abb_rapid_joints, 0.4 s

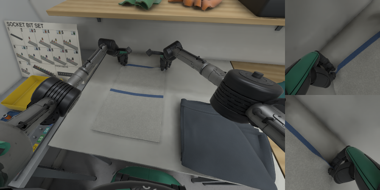R joints 80 -4 -82 26 55 -45 33, 717 2 815, 2 1 -100, 99 14 2, 0, tips 15 42 122, 17 58 125, 4 55 124, -12 51 122, -28 53 109. L joints 62 19 -32 45 36 -53 -1, 725 247 814, 3 0 -100, -99 14 -3, 0, tips 13 -45 121, 18 -57 125, 4 -58 125, -12 -52 122, -27 -54 109. Torso joints 241. Base. Head 10 45. Camera 132 14 1286, 60 12 -79, 17 -98 -2
T_ROB_R: MoveAbsJ [80.3,-4.4,-82.1,26.1,54.7,-44.5,32.6], vmax, fine, tool0;
T_ROB_R: g_MoveTo 0.0;
T_ROB_R: Set_thumb [15.4,42.0,121.9];
T_ROB_R: Set_index [16.7,57.8,125.3];
T_ROB_R: Set_middle [4.0,55.4,124.4];
T_ROB_R: Set_ring [-12.4,51.1,122.0];
T_ROB_R: Set_little [-27.9,53.0,109.4];
T_ROB_L: MoveAbsJ [62.3,18.6,-31.8,44.7,36.5,-53.5,-1.0], vmax, fine, tool0;
T_ROB_L: g_MoveTo 0.0;
T_ROB_L: Set_thumb [12.8,-45.1,121.2];
T_ROB_L: Set_index [17.6,-56.6,124.9];
T_ROB_L: Set_middle [3.8,-57.6,124.8];
T_ROB_L: Set_ring [-12.4,-52.3,122.0];
T_ROB_L: Set_little [-27.3,-53.9,109.1];
Set_torso [241.1];
Set_base [0.0,0.0,0.0];
Set_head [10.0,45.0];

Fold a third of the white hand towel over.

T_ROB_R: MoveAbsJ [80.1,-3.7,-82.4,27.3,54.1,-44.6,33.5], vmax, fine, tool0;
T_ROB_R: Set_thumb [20.4,72.8,105.0];
T_ROB_R: Set_index [19.7,34.7,115.4];
T_ROB_R: Set_middle [4.9,45.3,120.4];
T_ROB_R: Set_ring [-12.4,50.4,122.0];
T_ROB_R: Set_little [-27.8,52.3,109.4];
T_ROB_L: MoveAbsJ [62.1,18.8,-31.8,44.9,36.4,-53.6,-1.0], vmax, fine, tool0;
T_ROB_L: Set_thumb [19.8,-74.1,105.2];
T_ROB_L: Set_index [20.0,-35.9,116.0];
T_ROB_L: Set_middle [4.8,-47.3,120.6];
T_ROB_L: Set_ring [-12.4,-51.8,121.9];
T_ROB_L: Set_little [-27.2,-53.2,109.1];
